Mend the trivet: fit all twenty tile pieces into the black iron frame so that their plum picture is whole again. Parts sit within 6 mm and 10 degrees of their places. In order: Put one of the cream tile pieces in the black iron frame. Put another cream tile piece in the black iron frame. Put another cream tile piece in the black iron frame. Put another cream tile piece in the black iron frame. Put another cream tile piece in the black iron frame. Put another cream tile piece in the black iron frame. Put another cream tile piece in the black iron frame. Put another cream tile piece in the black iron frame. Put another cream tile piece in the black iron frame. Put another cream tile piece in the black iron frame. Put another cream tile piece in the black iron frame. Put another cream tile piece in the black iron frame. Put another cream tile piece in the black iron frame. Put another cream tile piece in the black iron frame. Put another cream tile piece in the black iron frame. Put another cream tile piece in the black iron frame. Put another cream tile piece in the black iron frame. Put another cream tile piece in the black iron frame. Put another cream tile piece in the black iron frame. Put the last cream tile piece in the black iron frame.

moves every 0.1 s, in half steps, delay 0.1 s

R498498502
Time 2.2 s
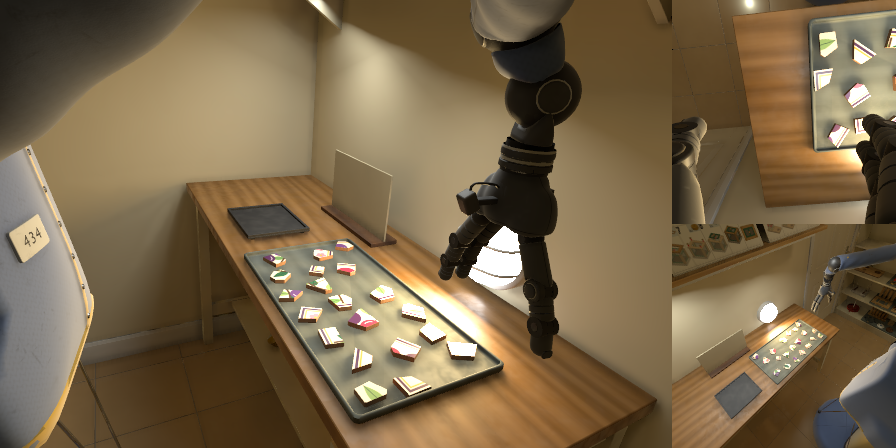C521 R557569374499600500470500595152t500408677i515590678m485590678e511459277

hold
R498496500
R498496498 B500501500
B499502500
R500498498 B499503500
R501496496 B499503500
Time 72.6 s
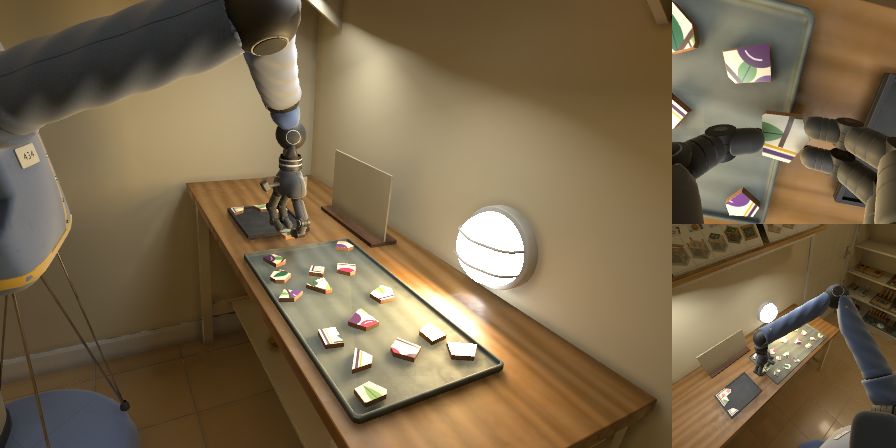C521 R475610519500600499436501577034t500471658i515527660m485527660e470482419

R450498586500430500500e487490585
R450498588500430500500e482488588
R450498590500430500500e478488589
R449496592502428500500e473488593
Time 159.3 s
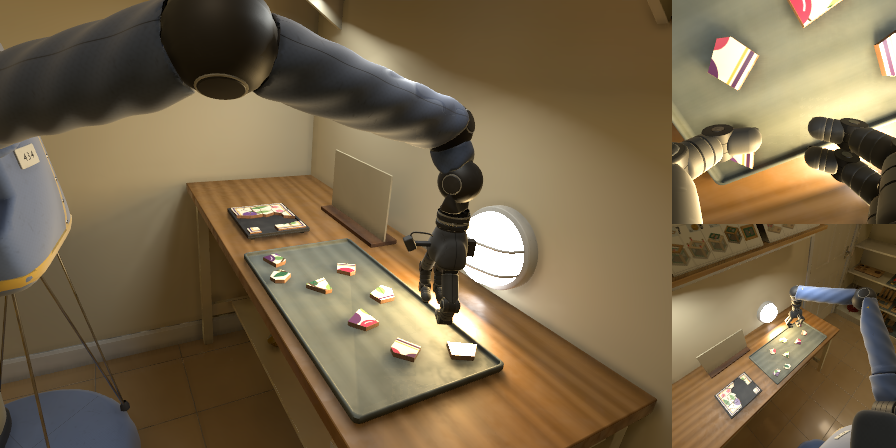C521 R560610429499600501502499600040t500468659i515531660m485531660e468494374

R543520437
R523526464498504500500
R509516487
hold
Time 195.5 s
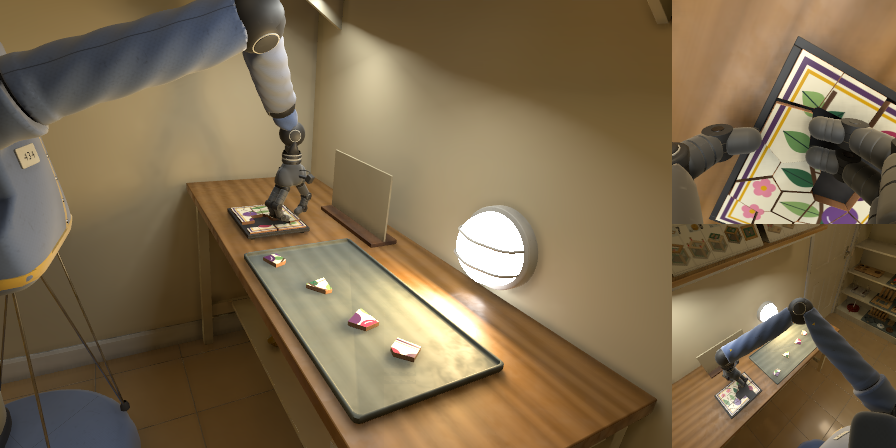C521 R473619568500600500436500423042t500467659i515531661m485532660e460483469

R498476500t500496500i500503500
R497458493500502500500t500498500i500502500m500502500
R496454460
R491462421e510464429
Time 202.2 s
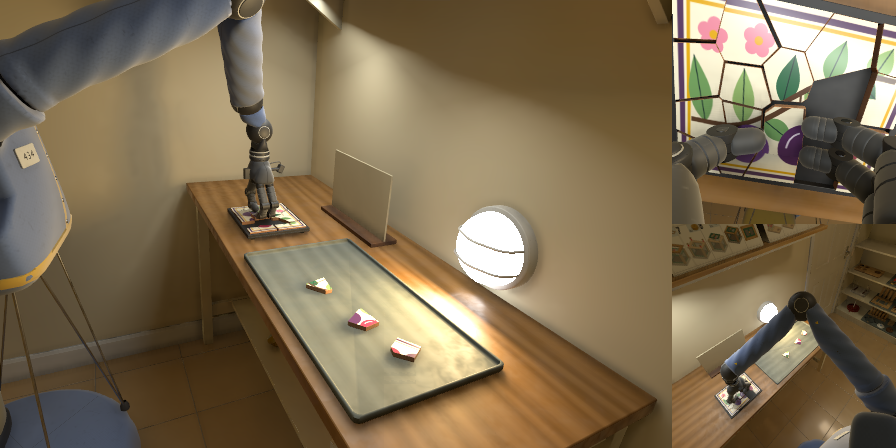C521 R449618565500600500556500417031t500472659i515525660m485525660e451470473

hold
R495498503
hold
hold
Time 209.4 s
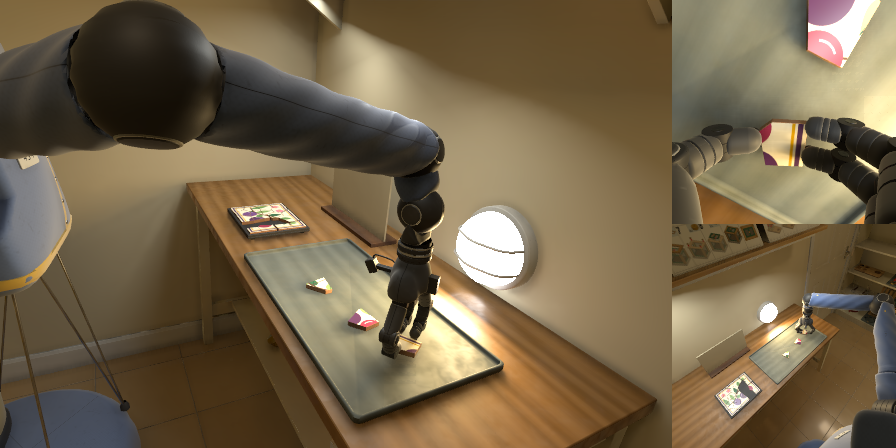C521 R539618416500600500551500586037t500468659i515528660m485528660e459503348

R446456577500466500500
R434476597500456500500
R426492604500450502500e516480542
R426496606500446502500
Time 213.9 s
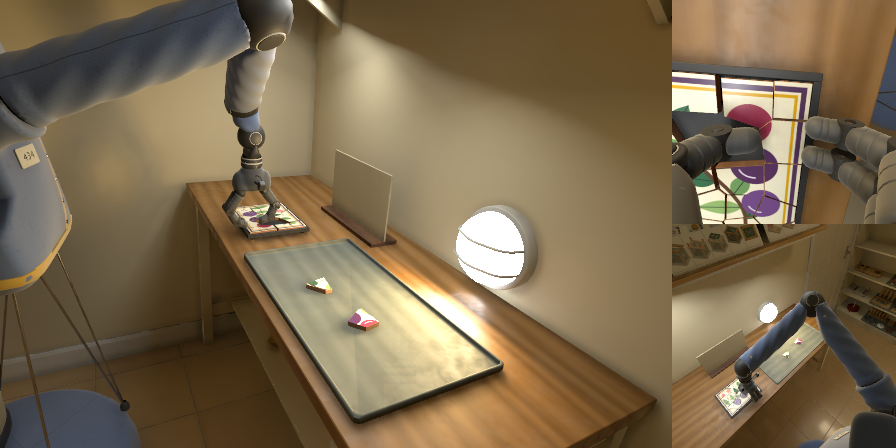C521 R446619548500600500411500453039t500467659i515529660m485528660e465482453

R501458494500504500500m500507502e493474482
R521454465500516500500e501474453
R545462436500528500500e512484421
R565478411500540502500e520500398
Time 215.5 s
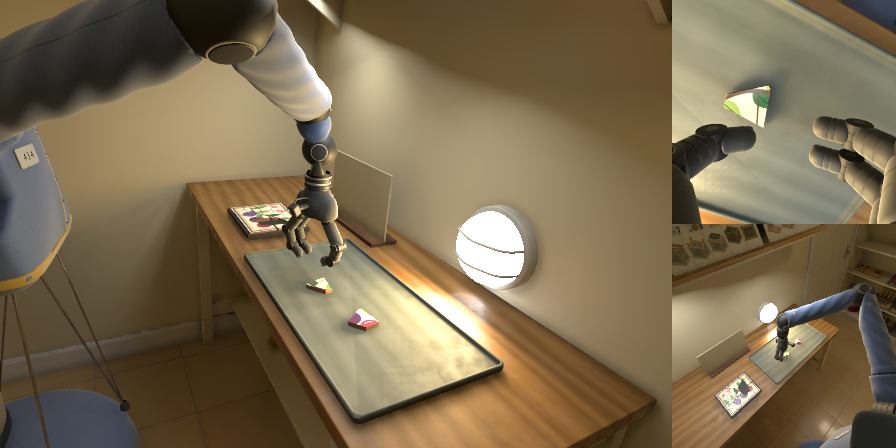C521 R497611477500600501428499570051t500462661i515536662m485536662e467485381

R525526464498516500500
R511518486
R503504496498502498500
hold
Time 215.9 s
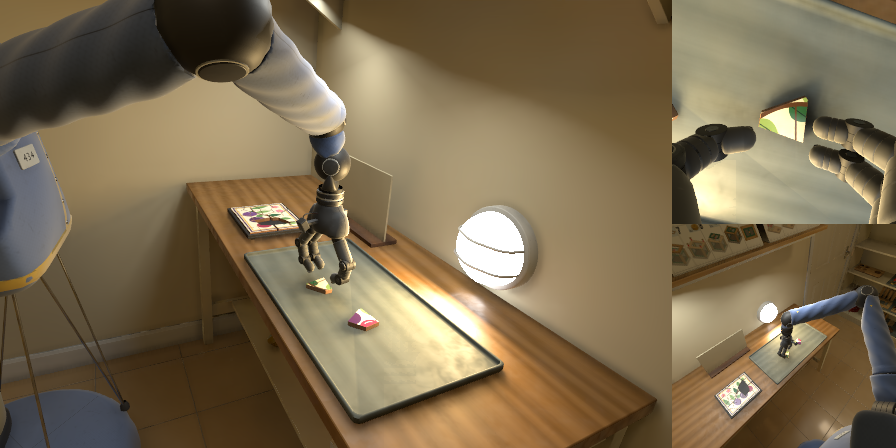C521 R502615470499600500436500577051t500462661i515536662m485536662e466490375

hold
hold
R496510499
R496522499
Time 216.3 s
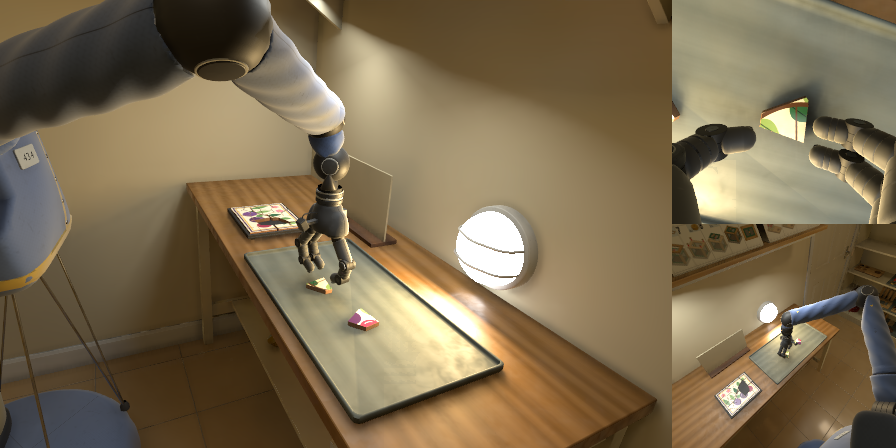C521 R502615470500600500436500577051t500462661i515536662m485536662e466490375

R496526499
R498522500
R498514500
R498506502
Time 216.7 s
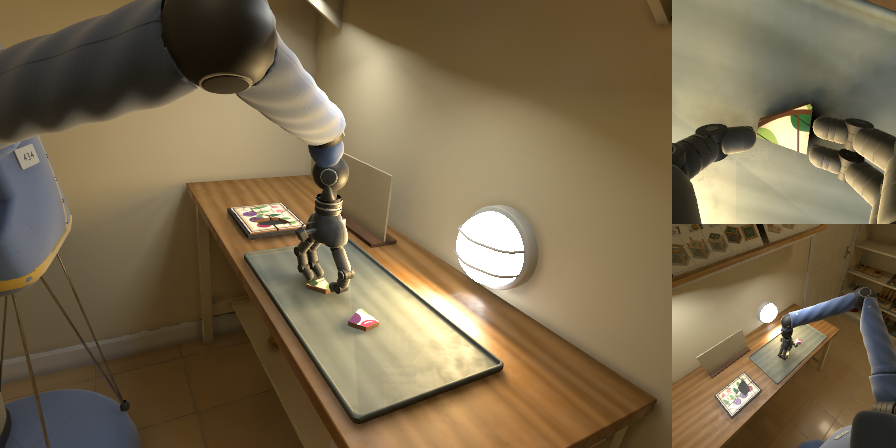C521 R502621469500600500436500577051t500462661i515536662m485536662e467493375

R498502502
hold
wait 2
Rt500506498i500495498m500495498
hold
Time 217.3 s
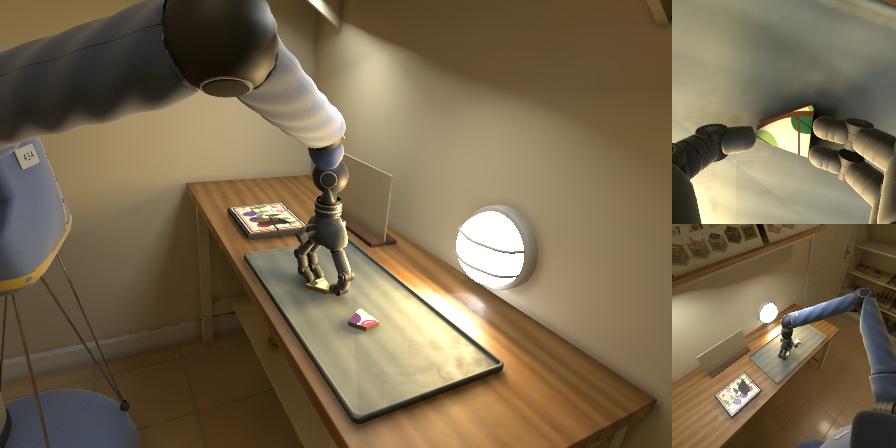C521 R502622469500600500436500577051t500462661i515536662m485536662e468494375

Rt500505498m500496498
Rt500499500i500502500m500502500
Rt500501499i500501500m500501500
Ri500500501
R498486502t500502498i500498499m500498499
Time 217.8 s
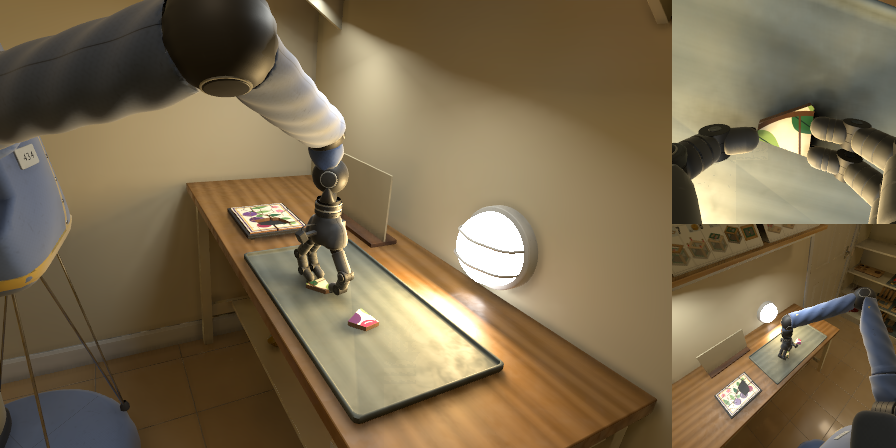C521 R502622469500600500436500577046t500465659i515534661m485534661e468494375

R498466502t500502498e493482495
R490450518500486500500t500505498i500495498m500495498e493470507
R478446547500462500500t500505499i500495499m500495499e497464534
R470460568500444500500t500505501i500496500m500495500e503466556
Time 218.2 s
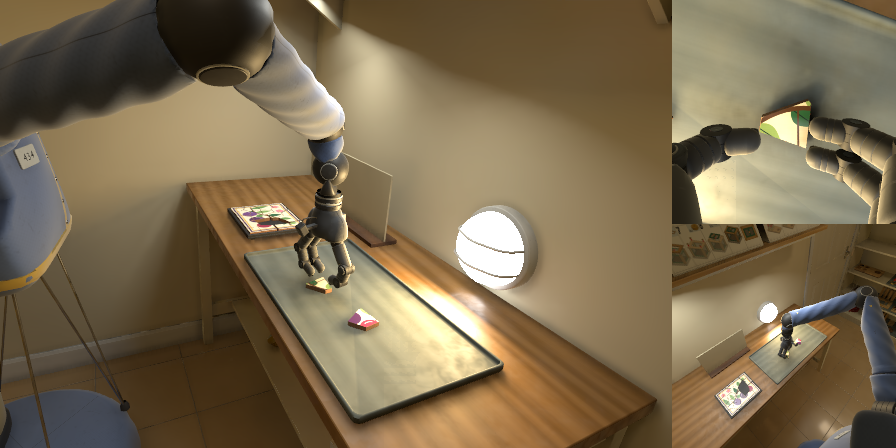C521 R501616471500600500433500574041t500468657i515531660m485531660e467490375

R480480551498460500500i500496501m500496501e506482542
Rt500502501i500496501m500496501
R498498500t500502500i500496500m500495500
R498496498502500500500t500503500i500495500m500495500
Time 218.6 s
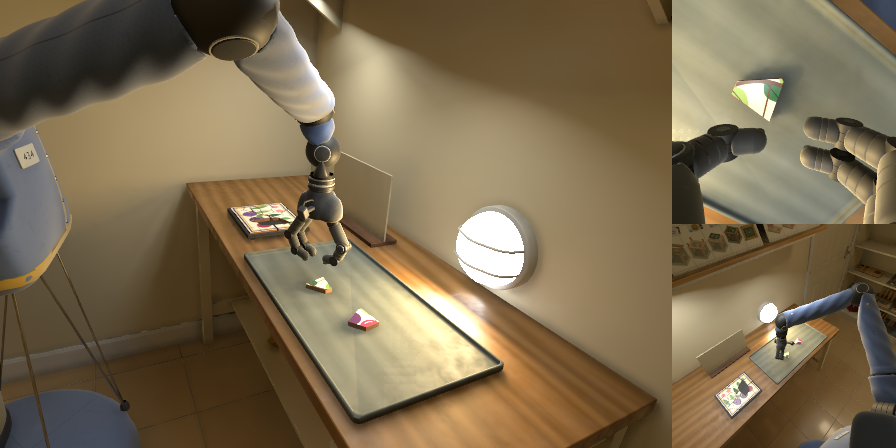C521 R497611480500600499416501554031t500473658i515526660m485526660e467485384

Rt500503500i500495500m500495500
Rt500503500i500495500m500495500
Rt500503500i500495500m500495500
Rt500504500i500495500m500495500
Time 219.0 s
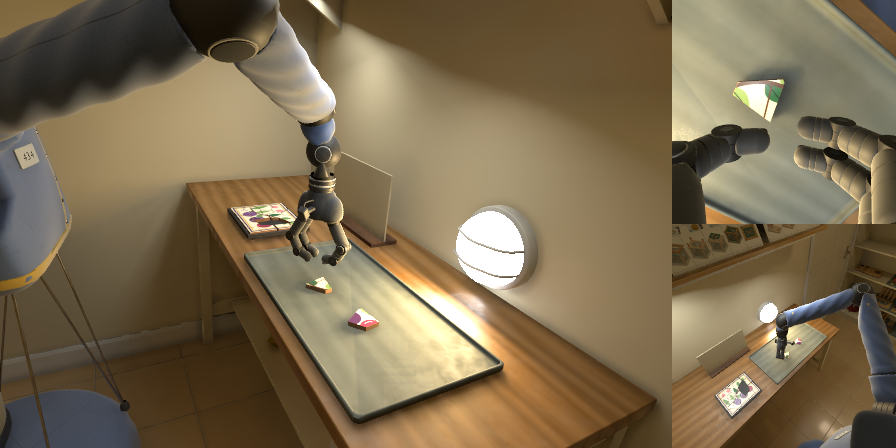C521 R497611480500600500416500554022t500476658i515520660m485520660e467485383

Rt500504500i500495500m500495500
Rt500504500i500495500m500495500
Rt500504500i500495500m500495500
Rt500504500i500495500m500495500
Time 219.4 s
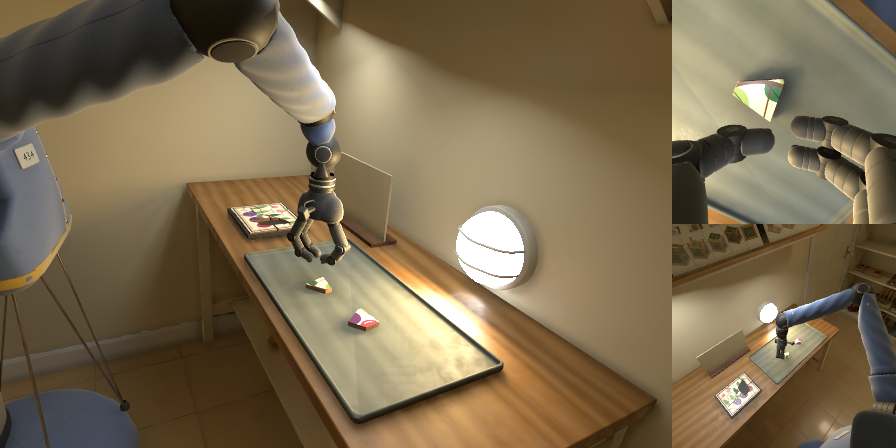C521 R497611480500600500416500554011t500480659i515515660m485514660e467485383

Rt500504500i500495500m500495500
Rt500505500i500495500m500495500
R498498498500498500500t500496500i500508500m500508500
R500504490500486500500t500487500i500518500m500518500
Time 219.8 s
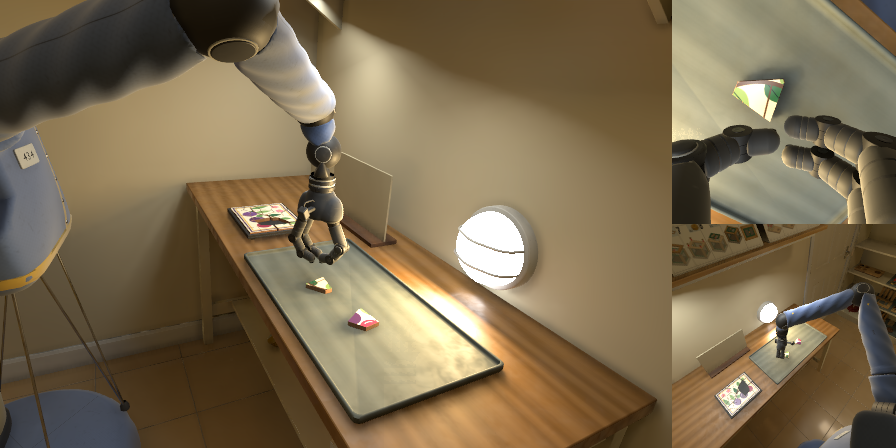C521 R497611480500600500416500554000t500486659i515508660m485508660e467485383

R502508482500470500500t500478500i500520500m500521500
R501506486500450500500t500482502i500519501m500520501
R500502492498434500500t500490502e496488501
R499500496498426498500t500497501i500507501e497492504
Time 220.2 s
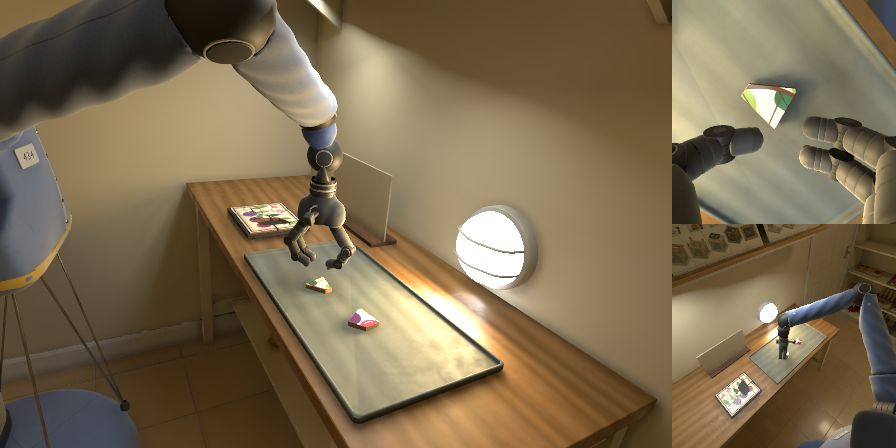C521 R498613477500600501406499535039t500467659i515528660m485529660e466485381

R499498496500426498500e504516491
R499500494500426500500t500500499
R501502494500426500500
R499500496498426500500
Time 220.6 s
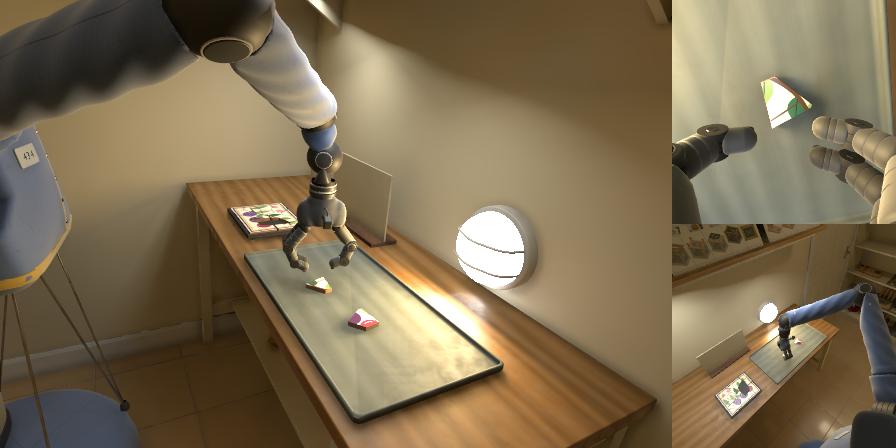C521 R498614475500600500404500473049t500463660i515535661m485535661e466485380

R498498498498426500500e503512495
R499500496500426500500e505524487
R500502492500430500500
R500502490500438498500
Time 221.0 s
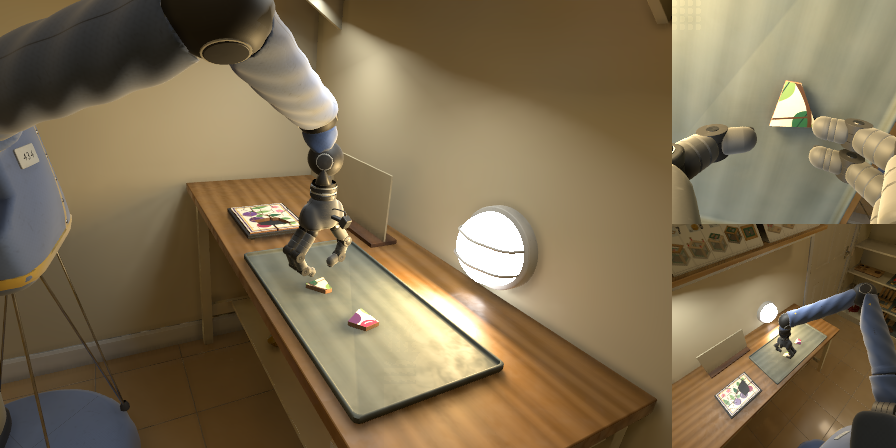C521 R499614475500600500427500431049t500463660i515535661m485535661e466486379

R500504490500450498500
R499502494500472500500
R498498498
hold
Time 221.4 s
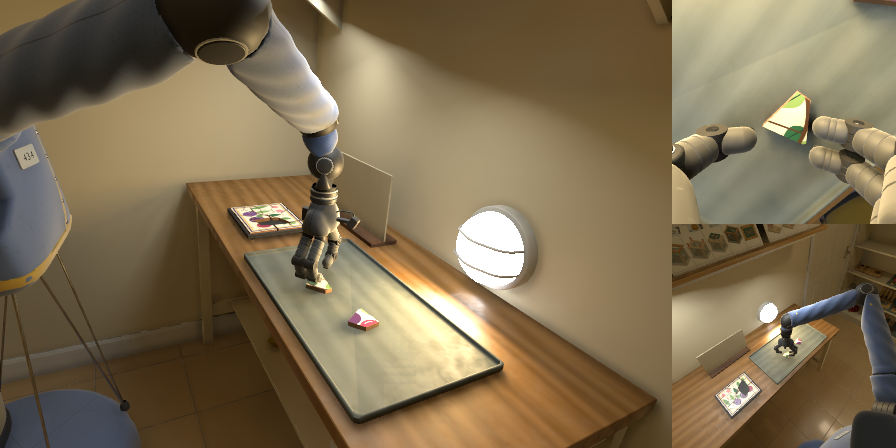C521 R499615472500600500457500410049t500463660i515535661m485535661e466485378

hold
R498508500
R498520500
R498526500
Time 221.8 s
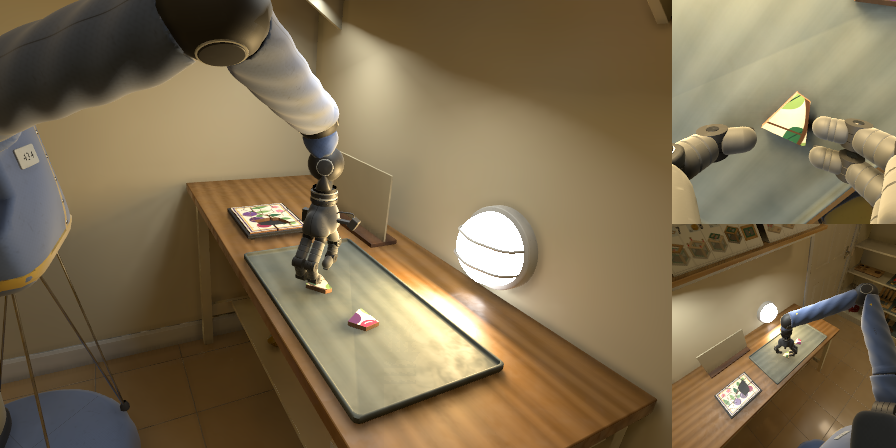C521 R499618472500600500456500410049t500463660i515535661m485535661e466487378

R498522502e512532500
R498516502e512536492
R498508502e509534487
R498502502
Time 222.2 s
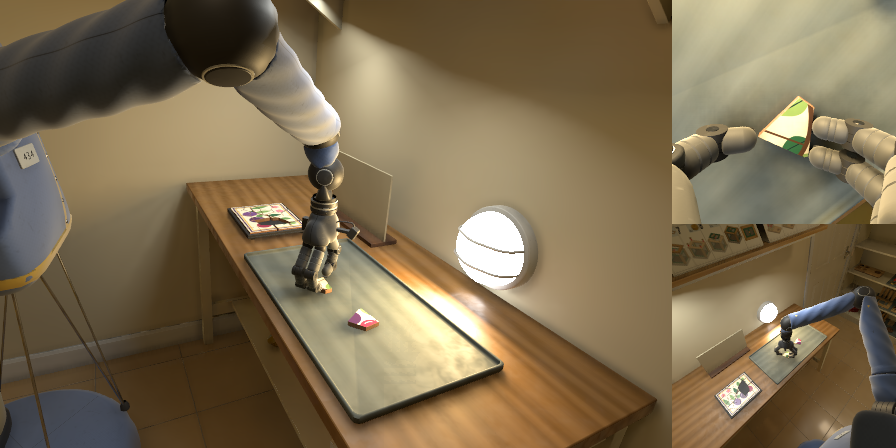C521 R499622472500600500456500410049t500463660i515535661m485535661e468493377

hold
R498496502
hold
Rt500504499i500496499m500496499
Rt500505499i500495499m500495499
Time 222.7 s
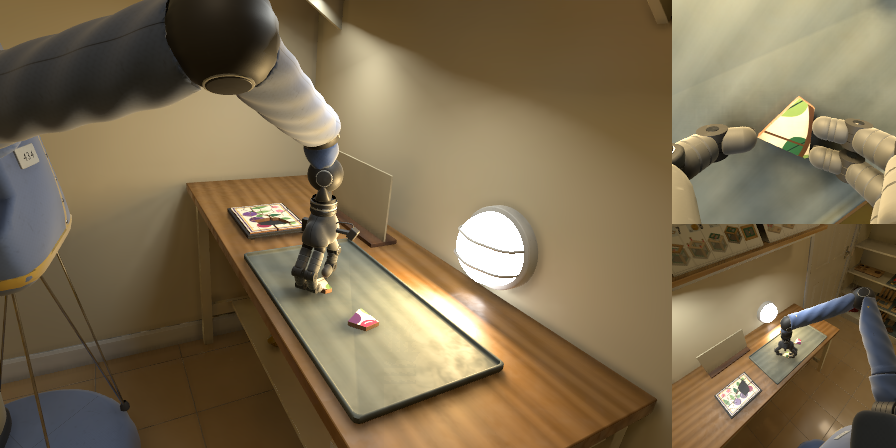C521 R499622472500600500456500410049t500463660i515535661m485535661e468493377

hold
Rt500498500i500499499m500500499
Rt500500499i500498499m500499499
Rt500502499i500497499m500498499
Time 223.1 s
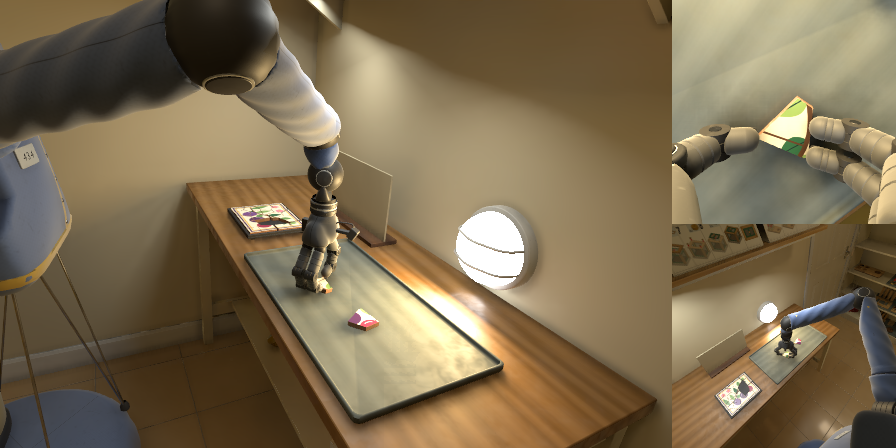C521 R499622472500600500456500410044t500465659i515532660m485532660e468493377

R498494502t500502499
R498476502
R496456507500506500500t500503499m500497500
R486448530500530500500i500497499
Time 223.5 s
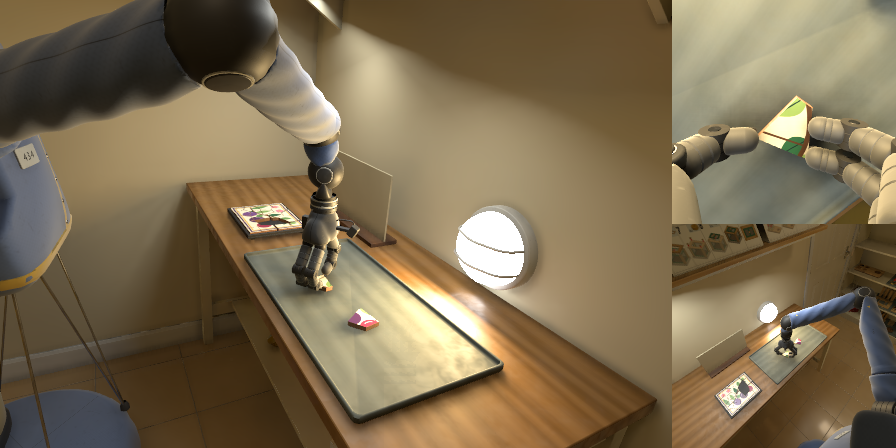C521 R499618473500600501455501411043t500465659i515531660m485532660e467491376

R477454555500556500500t500504498m500497499
R471470572500570500500i500496499m500496499e514500552
R469486573498574500500e519506561
R470494571500574500500e519514559
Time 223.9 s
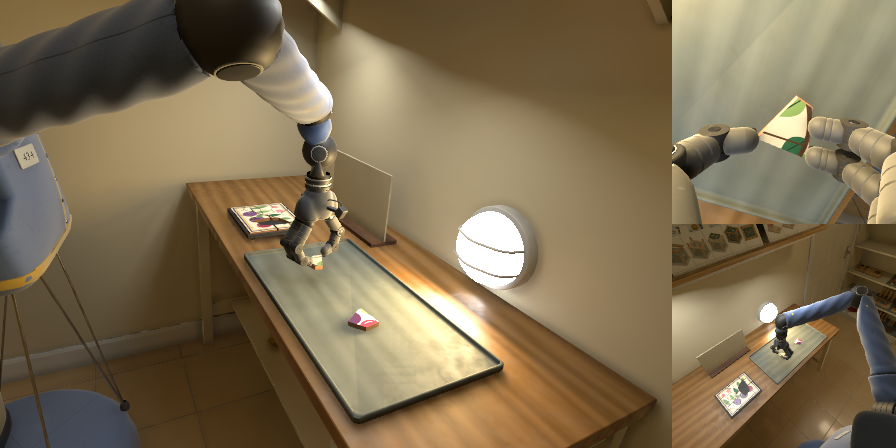C521 R494611486500600500419500441043t500465659i515531660m485531660e470490386

R472496568500574500500e518518553
R473498564500574500500e514514552
R473496562502572500500e505488558
R476496560502572500500e503486556
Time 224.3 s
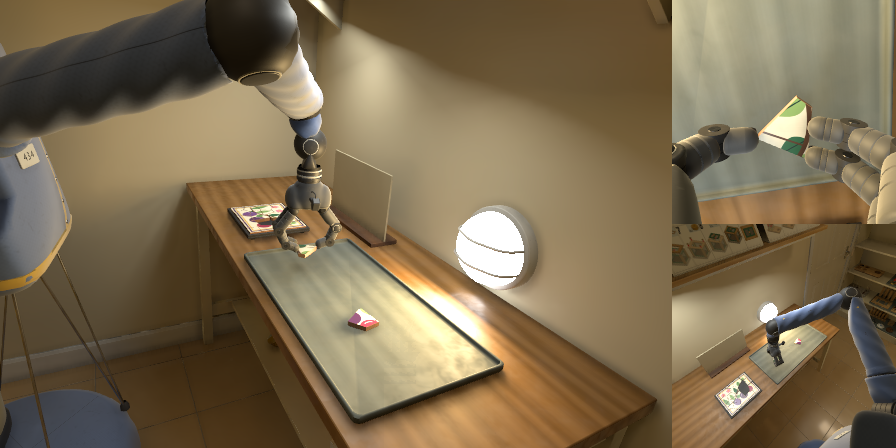C521 R488611499500600500400500492043t500465659i515531660m485531660e472490398

R476494560500574500500e508504553
R474500558500574500500e513524549
R477498557502572500500e504504552
R477498557502572500500e499488555
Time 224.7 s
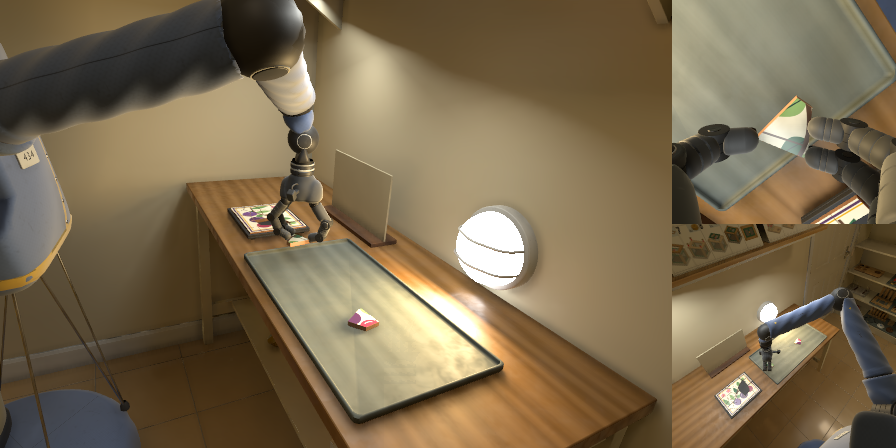C521 R484611510500600500408500539043t500465659i515531660m485531660e473491407

R474496558500574500500e501498555
R474496558500574500500e506518550
R476498558502572500500e500504553
R476498558502572498500e495492558
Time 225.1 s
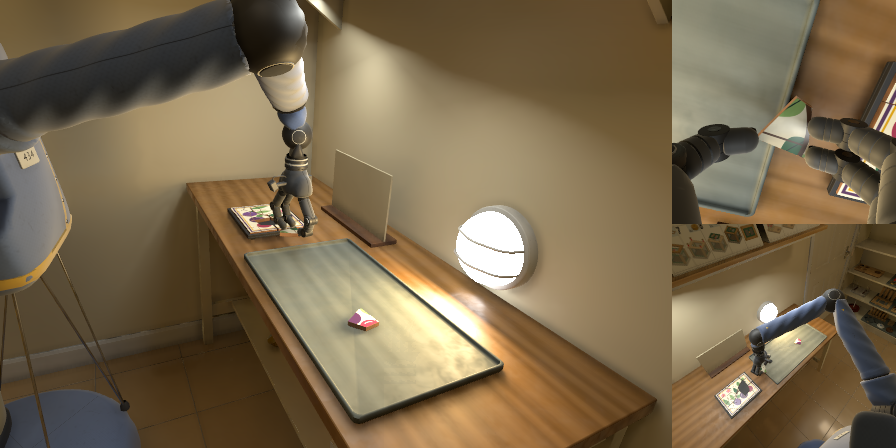C521 R479611523500600500442500581043t500465659i515531660m485531660e473490419

R474496560500574498500e499506557
R471498562500574500500e504522554
R473498564502574500500e497508558
R475496566502574500500e489496565
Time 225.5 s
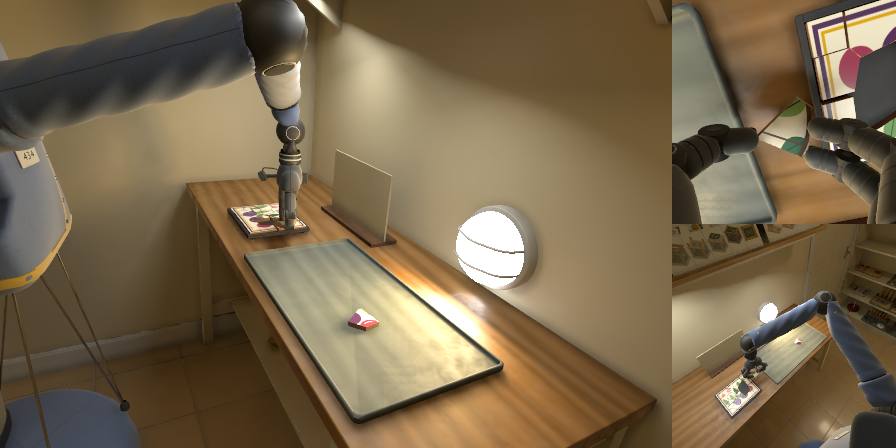C521 R474611536500600500493500600043t500465659i515531660m485531660e473491431

R470496569502572500500e491506566
R469500573502572500500e495524566
R469506573500568500500e490518571
R476512560500552500500e485504564
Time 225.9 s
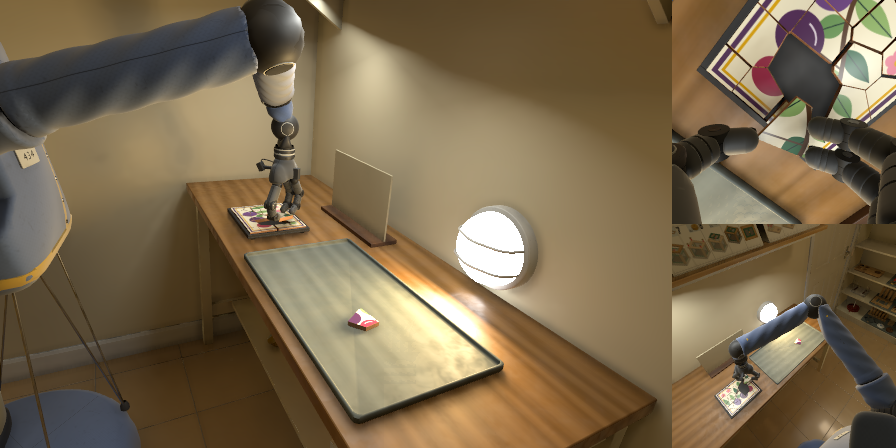C521 R467612552499600500551501586043t500465659i515531660m485531660e470492449

R482516539502534498500e489504543
R490512518502516498500
hold
hold
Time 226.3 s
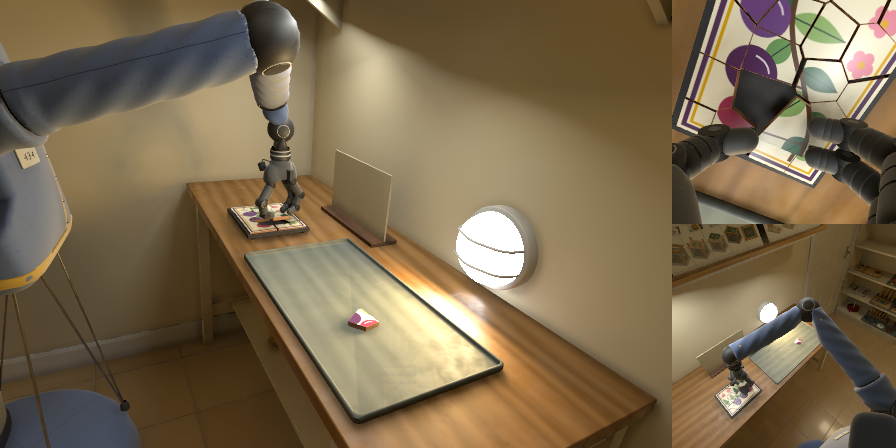C521 R465615558500600500564500577043t500465659i515531660m485531660e468492455

hold
R498504500500504500500
R498510498500508500500
R500514498
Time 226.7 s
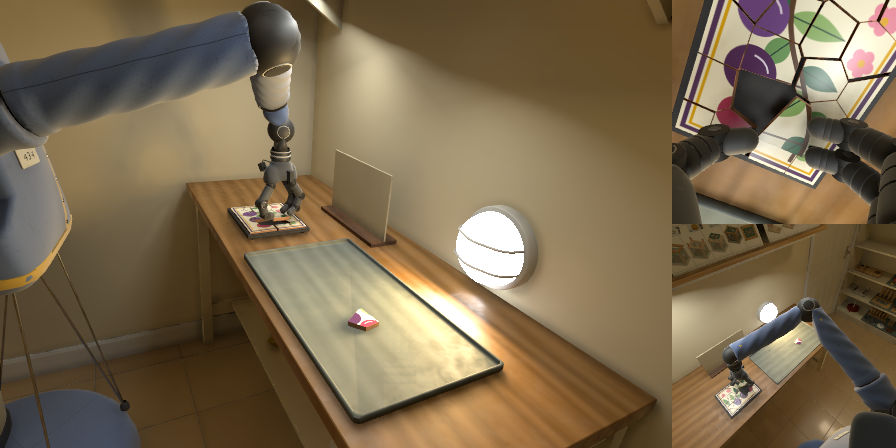C521 R465615558500600500565500576043t500465659i515531660m485531660e468492455

R500512500
R498508502
R498506502
R500504502
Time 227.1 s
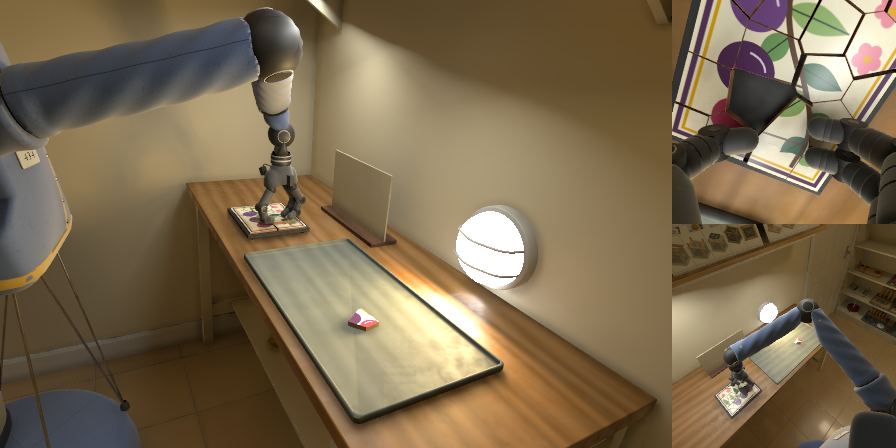C521 R466618557500600500566500575043t500465659i515531660m485531660e469495455

R500502502
hold
hold
R498498500
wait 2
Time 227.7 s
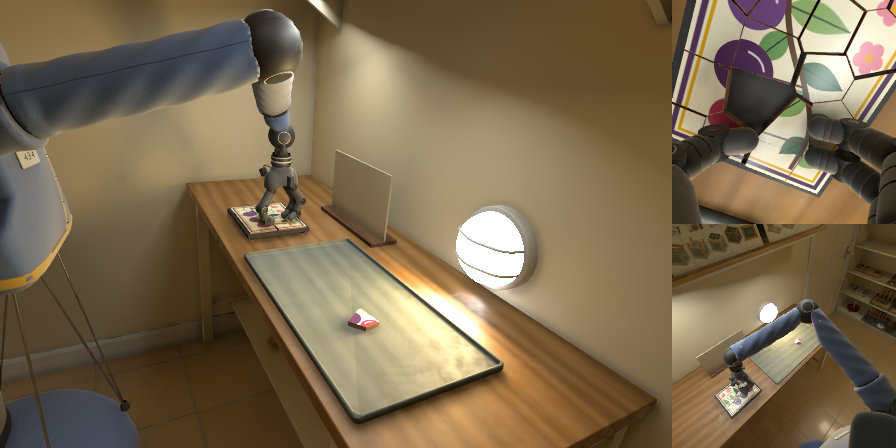C521 R466619557500600500566500575043t500465659i515531660m485531660e469495455

hold
R498496502t500502499i500498499m500498499
R498494502t500499500i500499500m500499500
R498492502t500499502i500502500m500502500
R498488500t500497505i500503500m500503500
R498474500i500507504m500506504
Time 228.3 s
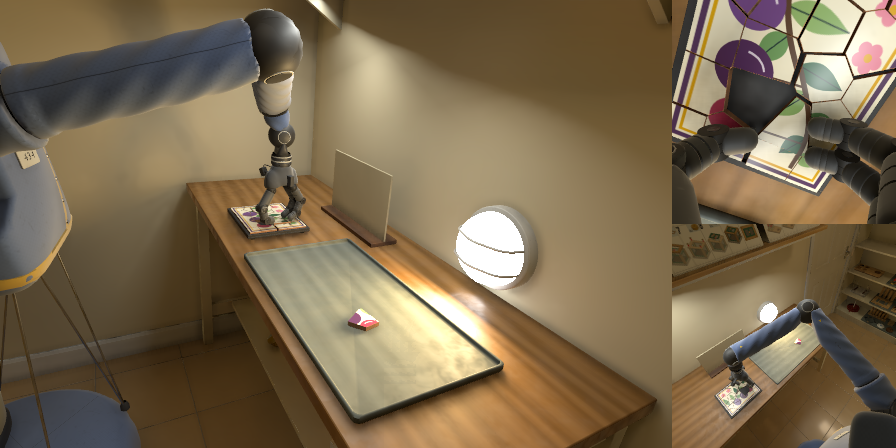C521 R466618557500600500566500575045t500464660i515531660m485532660e469495454

R504460493500498500500t500499500
R518460463498486500500e499468465
R532468429498474500500e505466436
R544480403500466500500e510474410
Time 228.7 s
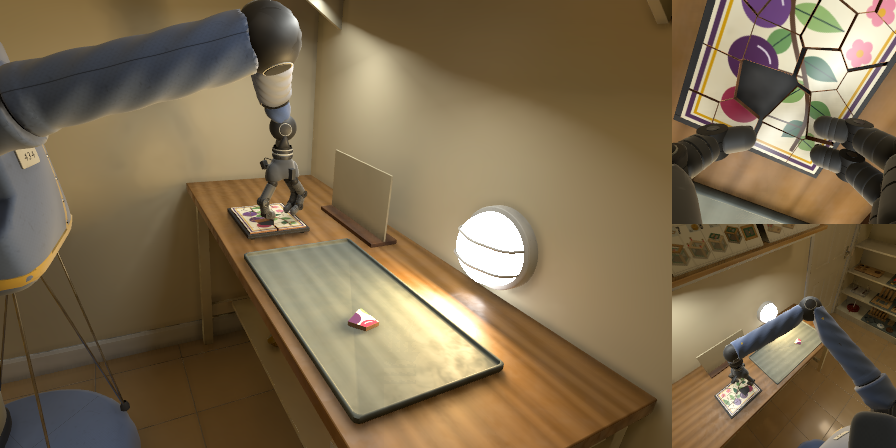C521 R468612554500600500563500578052t500463662i515537664m485537664e469490451

R552492392500460500500e512484400
R553498388500456500500e507484402
R553496388498452500500e503482405
R553496388498448500500e498484408
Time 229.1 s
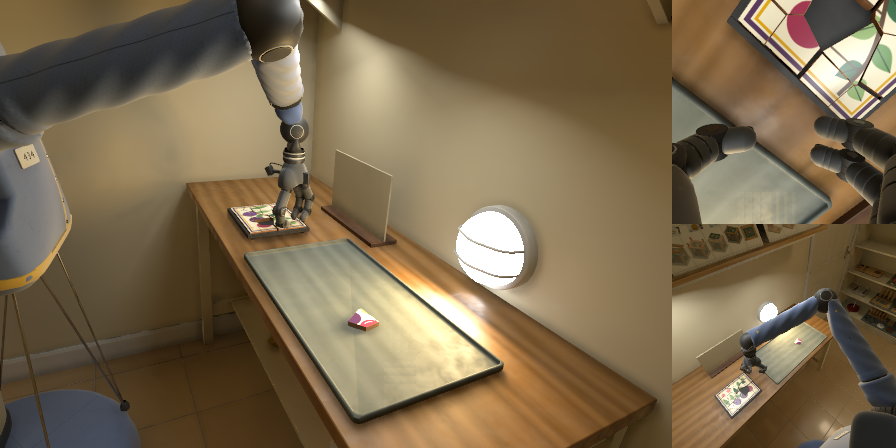C521 R480610529500600501534499594052t500463661i515537664m485537664e471484424

R553496388498448500500e494484407
R553498388498446500500e491486413
R552498390498446500500e490490416
R553498388498444500500e486488418
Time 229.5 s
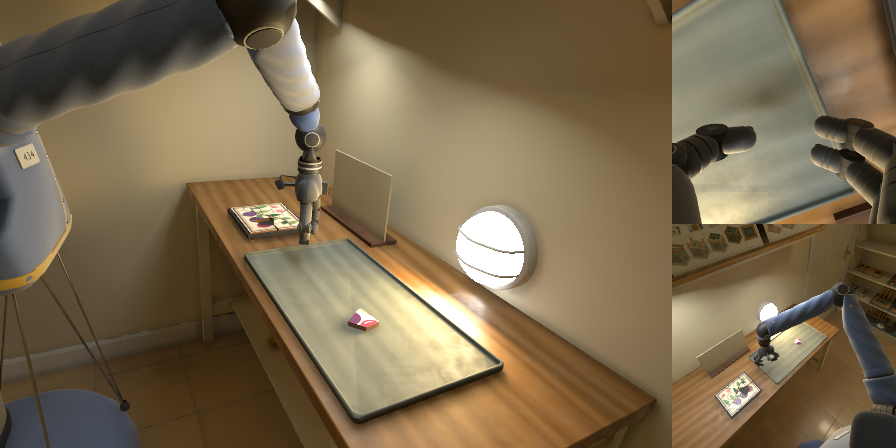C521 R492610505500600500494500600052t500463661i515537664m485537664e469480404

R553496388498444500500e490506408
R553496388498446500500e494524407
R553498388498446500500e491524413
R553498388498446500500e489530412
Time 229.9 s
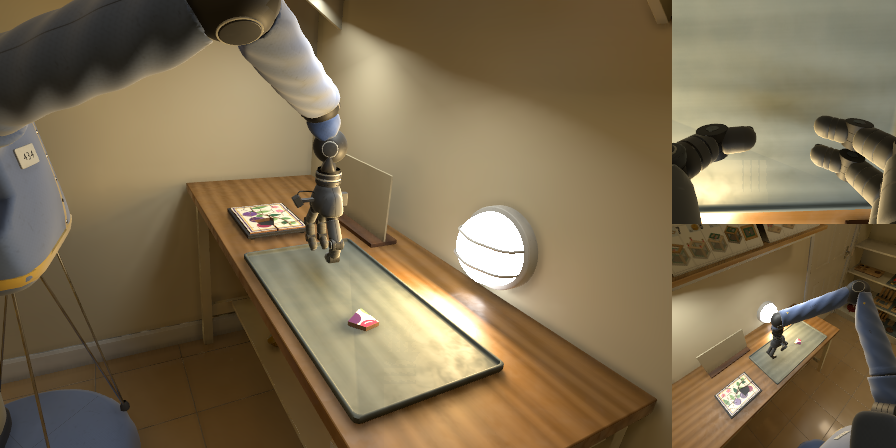C521 R502610483500600501459499591052t500463661i515537664m485537664e467481388

R553498388498448500500e486528418
R553498386498452500500e481514431
R552498392498456498500e483520433
R548502400498462498500e488536436
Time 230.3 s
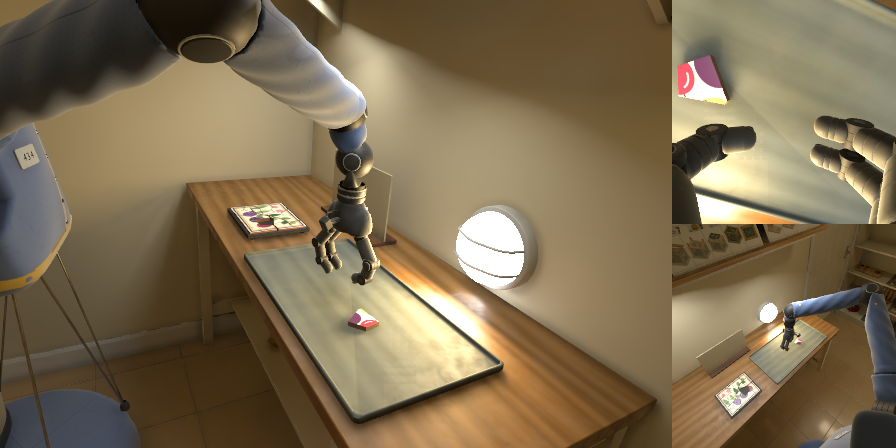C521 R514610459499600501428499569052t500463661i515537664m485537664e463485370

R543512409498466500500
R529522434498476500500
R516524462496486497500
R505516485
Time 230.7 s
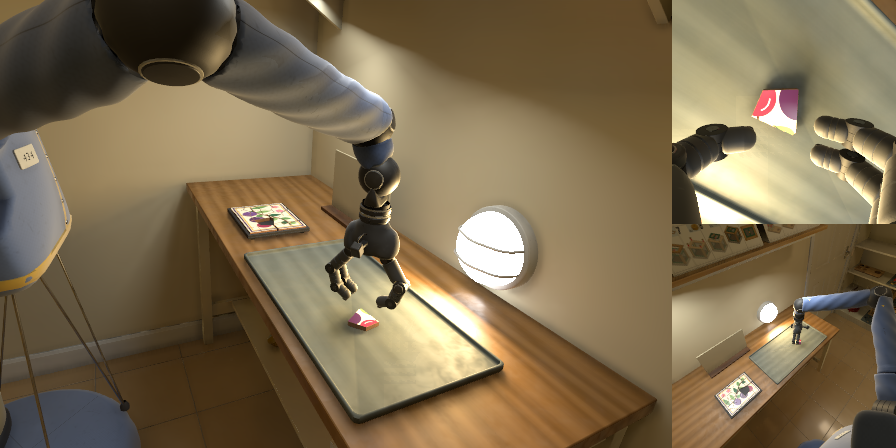C521 R524613440499600501413499549052t500463661i515537664m485537664e460490358

hold
hold
R498496502500500500500
hold
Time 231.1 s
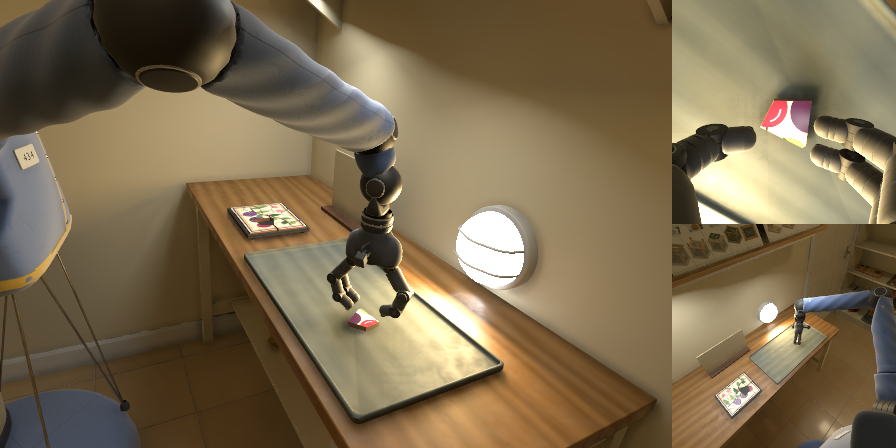C521 R525615438500600500412500547052t500463661i515537664m485537664e460491358

hold
R500508502
R500520502
R498524502
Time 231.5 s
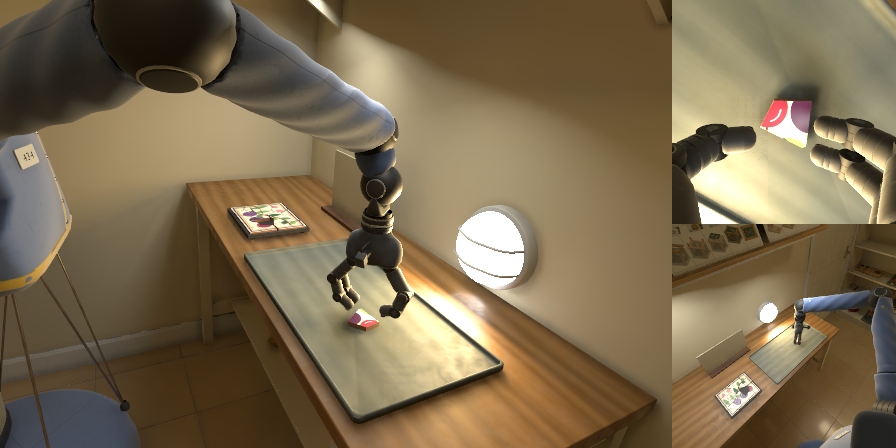C521 R525616438500600500412500547052t500463661i515537664m485537664e460492358

R498520502e509530496
R496514501e508534491
R498508502e505528493
R498502502e505520497
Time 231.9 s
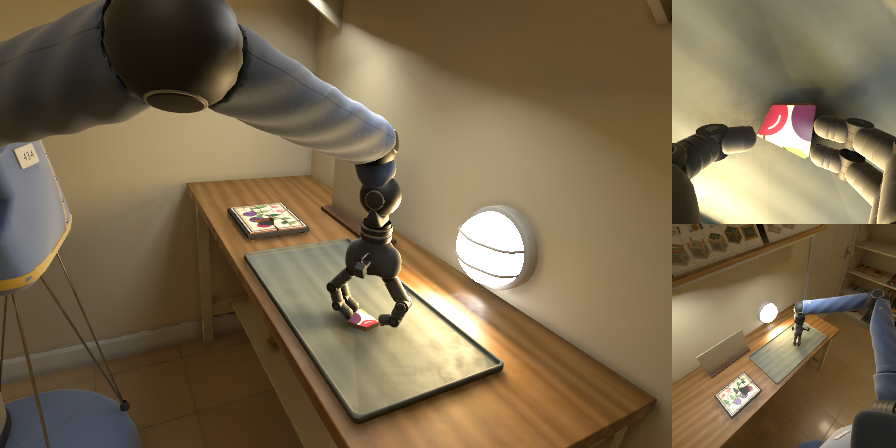C521 R525621438500600500412500547052t500463661i515537664m485537664e462497357

hold
hold
hold
Rt500504498i500496496m500496496
Rt500506498i500495496m500495496
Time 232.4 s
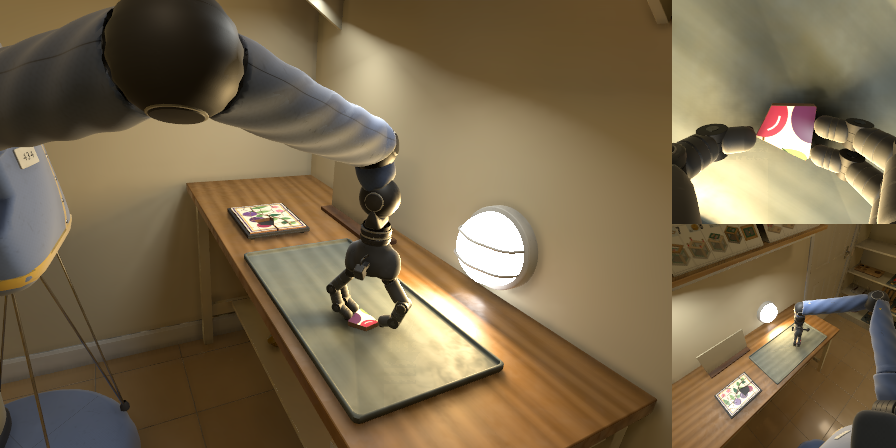C521 R525622438500600500412500547052t500463661i515537664m485537664e462499357

Rt500500499i500500499m500495497
Rt500500499i500500501m500501501
Rt500501499i500499501m500500502
hold
R498494502m500498500
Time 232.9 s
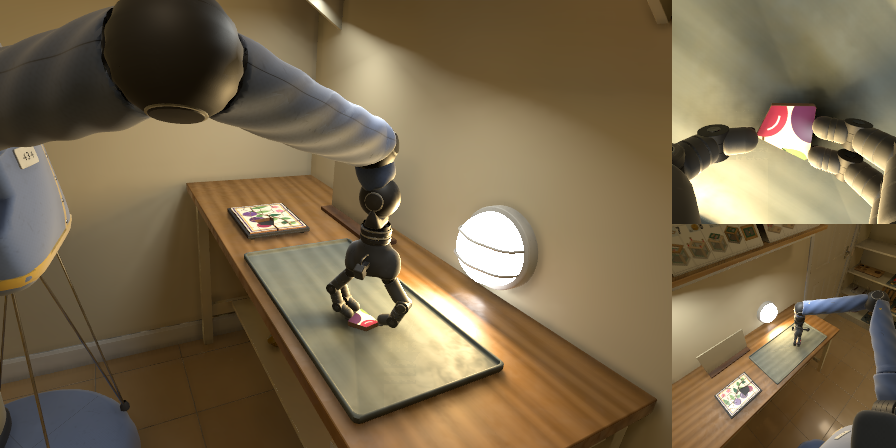C521 R525622438500600500412500547047t500465659i515535662m485535662e462499357

R498476502t500502499
R495456507t500503499i500498499
R478446537500504500500t500503499i500498499
R460452569500506500500t500504499i500496497m500496497e508478532
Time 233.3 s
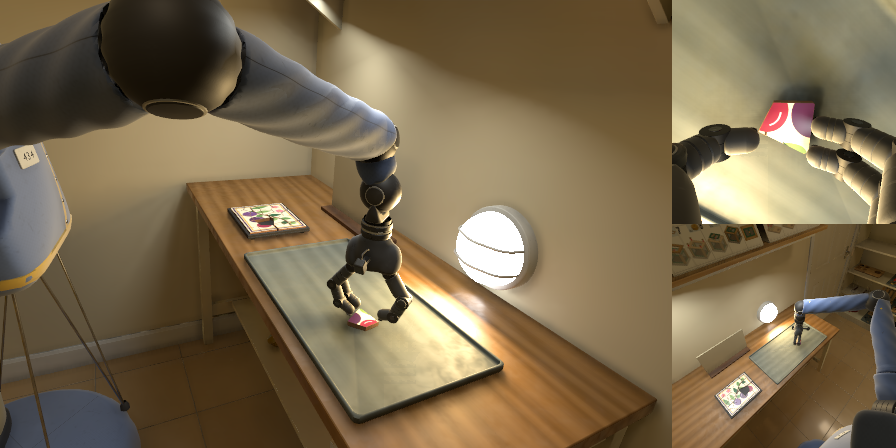C521 R525618438500600500412500547044t500466658i515534662m485533662e461497356

R446470595500508500500t500506500i500497498m500498498e517482550
R462486570500506500500i500495499m500496499
R484496529i500495500m500495500
Rt500502500
